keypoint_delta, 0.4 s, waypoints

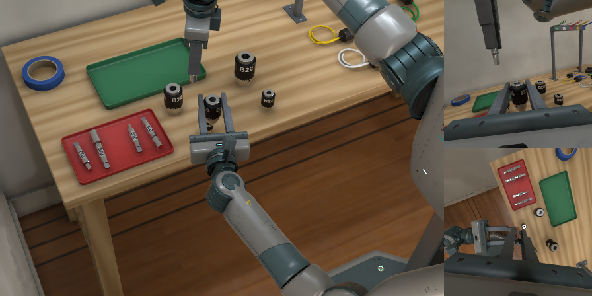R -31 954 1000, -6 100 5, 4 -5 100, 16. L 10 1067 1002, -12 -2 99, 99 0 12, 42. Camera 1242, 2 78 63, 100 -3 0

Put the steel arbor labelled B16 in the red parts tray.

R417555490446487556473484538 L500499500491500499510500501
